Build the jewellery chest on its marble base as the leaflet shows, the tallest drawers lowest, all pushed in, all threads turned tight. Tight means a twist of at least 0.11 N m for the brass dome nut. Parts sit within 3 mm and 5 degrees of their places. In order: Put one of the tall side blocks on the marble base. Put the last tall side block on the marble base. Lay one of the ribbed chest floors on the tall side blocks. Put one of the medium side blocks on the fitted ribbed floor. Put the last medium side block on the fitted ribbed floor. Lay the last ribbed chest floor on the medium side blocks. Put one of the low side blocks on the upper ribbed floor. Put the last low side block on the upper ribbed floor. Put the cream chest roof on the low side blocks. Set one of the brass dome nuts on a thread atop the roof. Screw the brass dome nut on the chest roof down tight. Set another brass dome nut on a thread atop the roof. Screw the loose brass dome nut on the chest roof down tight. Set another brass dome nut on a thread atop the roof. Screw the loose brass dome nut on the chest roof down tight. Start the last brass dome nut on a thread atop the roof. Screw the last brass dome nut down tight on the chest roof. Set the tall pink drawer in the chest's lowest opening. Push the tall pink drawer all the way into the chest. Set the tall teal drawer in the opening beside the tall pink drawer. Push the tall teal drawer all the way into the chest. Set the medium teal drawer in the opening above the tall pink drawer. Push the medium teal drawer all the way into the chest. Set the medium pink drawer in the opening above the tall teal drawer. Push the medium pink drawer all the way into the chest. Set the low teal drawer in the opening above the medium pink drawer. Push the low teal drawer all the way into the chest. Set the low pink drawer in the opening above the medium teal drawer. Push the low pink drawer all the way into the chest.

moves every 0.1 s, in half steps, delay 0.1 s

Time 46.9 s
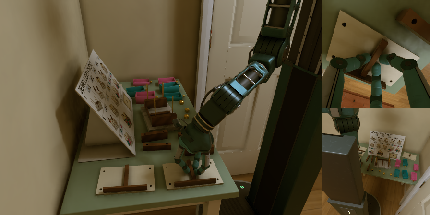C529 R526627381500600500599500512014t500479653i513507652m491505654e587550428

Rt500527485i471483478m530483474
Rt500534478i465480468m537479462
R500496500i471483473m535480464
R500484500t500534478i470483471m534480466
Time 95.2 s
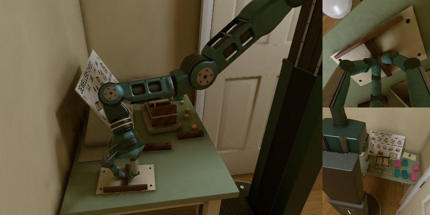C529 R476628376500600500444500583004t500494650i517510652m495503651e528560412

R500484500
R500470500
R500466500
R500470500
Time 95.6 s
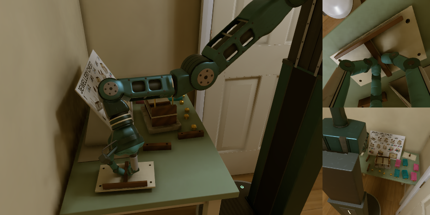C529 R476624376500600500444500583004t500494650i517510652m495503651e529561412

R500482500
hold
R500500500
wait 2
R500492500e500492500
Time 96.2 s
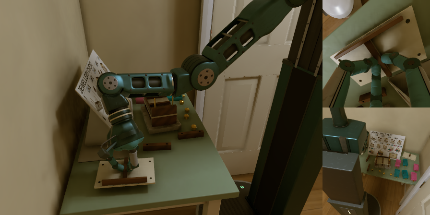C529 R476621376500600500444500583004t500494650i517510652m495503651e529561412

R500480500e500480500
R500468500e500468500
R500458500e500460500
R500448500e500458500
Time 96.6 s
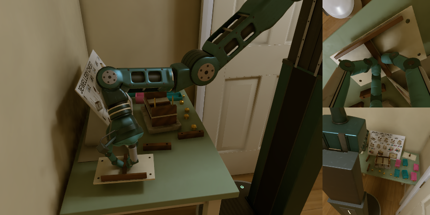C529 R476616376500600500444500583004t500494650i517510652m495503651e529557412

R500446500e500458500
R502454500e500458500
R502456500e500456500
R500456500e500454500
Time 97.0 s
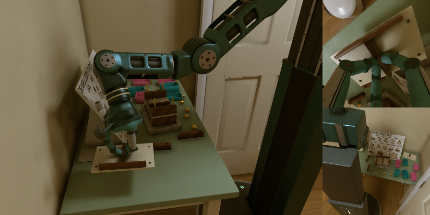C529 R476605376500600500444500583004t500494650i517510652m495503651e529548412

R500458500e500456500
R500456500e500456500
R500456500e500456500
R500456500e500456500
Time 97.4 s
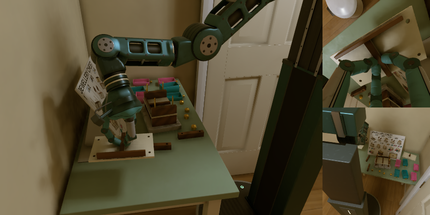C529 R476595376500600500444500583004t500494650i517510652m495503651e529539412

R500458500e500458500
R500460500e500458500
R500460500e500458500
R500466500e500458500
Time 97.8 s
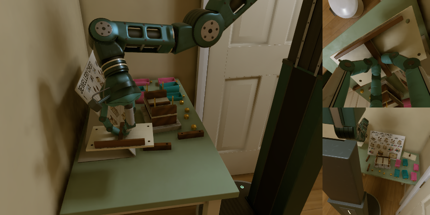C529 R476587376500600500444500583004t500494650i517510652m495503651e529529412

R502480502e500468500
R500492500e500486500
R500498500
hold
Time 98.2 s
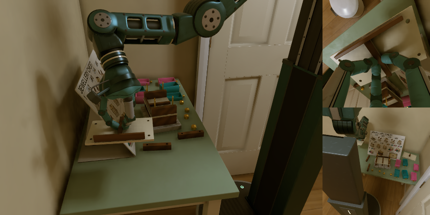C529 R476583376500600500444500583004t500494650i517510652m495503651e529523412

hold
hold
R504482512500504500500
R509466528500510500500
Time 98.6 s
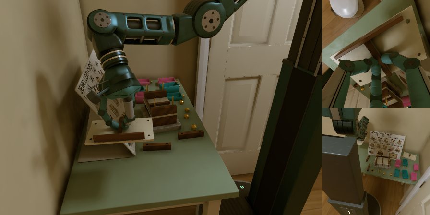C529 R476583376500600500444500583004t500494650i517510652m495503651e529523412

R516472553500522500500
R523486575500534500500
R525500589500544500500
R523506593500552500500
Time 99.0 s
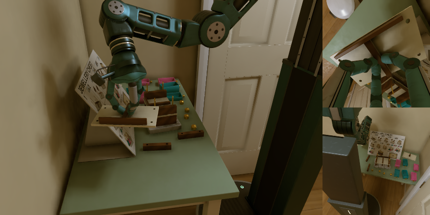C529 R480578389500600500461500592004t500494650i517510652m495503651e535531418

R521508593500554500500
R521508589502554500500
R519508591502554500500
R521508593502554500500
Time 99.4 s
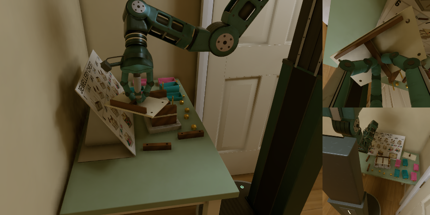C529 R485580408500600500500500600004t500494650i517510652m495503651e546541429

R521506595500552500500
R523506597500552500500
R527508599502548500500
R529508599502546498500
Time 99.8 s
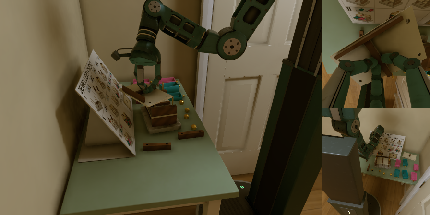C529 R489581429500600500538500592004t500494650i517510652m495503651e556546436

R531508597502542498500
R533510595502538500500
R533518583502532500500
R528524571502524500500
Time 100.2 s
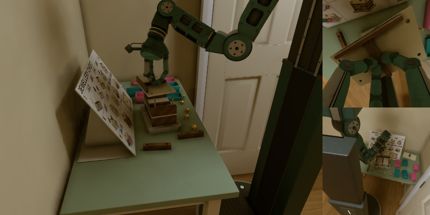C529 R496583450500600500564499577004t500494650i517510652m495503651e564549441

R518530547502514500500
R509530524502508500500
R504518506
R502506500
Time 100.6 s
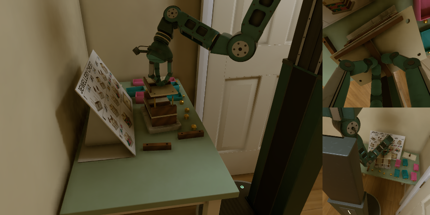C529 R500590458501600501572499570004t500494650i517510652m495503651e569550443

hold
hold
hold
R500502500
R500504500
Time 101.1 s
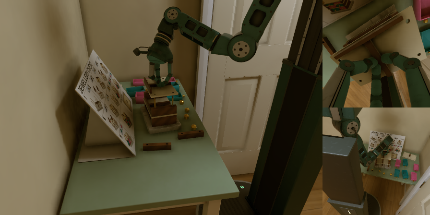C529 R500590458501600501572499570004t500494650i517510652m495503651e569550443

R500506500
R500506500
R500508500
R500510500
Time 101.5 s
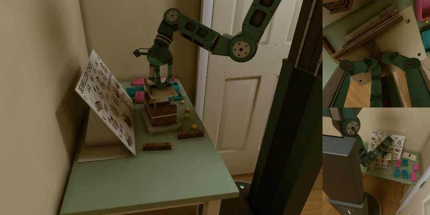C529 R500591458501600501572499570004t500494650i517510652m495503651e570550443

R500510498
R500510498
R500510500
R500512500
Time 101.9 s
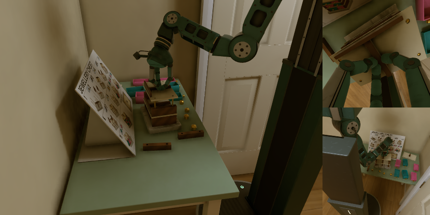C529 R500594458501600501571499570004t500494650i517510652m495503651e570550442

R500512500
R500510500
R500510500
R500510500
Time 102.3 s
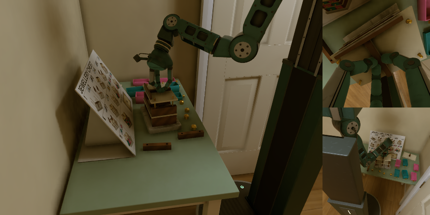C529 R500596458501600501571499570004t500494650i517510652m495503651e571550442

R500512500
R500512500
R500510500
R500510500
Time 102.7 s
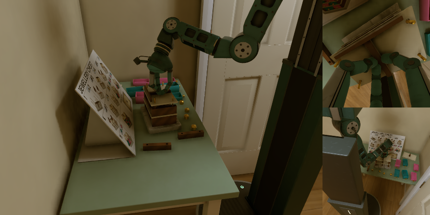C529 R500599458501600501572499570004t500494650i517510652m495503651e571550442

R500510500
R502510500
R502510500
R500510500
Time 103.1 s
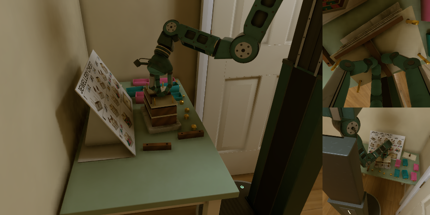C529 R500601458501600501571499570004t500494650i517510652m495503651e571551442

R500506500
hold
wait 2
Rt500524482i464479471m531482468
Rt500509493i478487487m515491486
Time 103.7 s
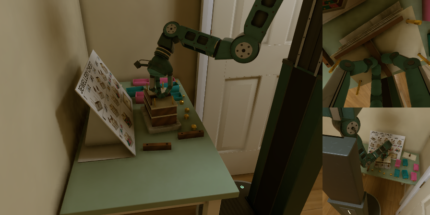C529 R500602458501600501572499570004t500494650i517510652m495503651e571551442

Rt500490501i496498498m494504499
Rt500484503i503502501m486508502
Rt500484503m484509502
Rt500489502i503502501m485508502
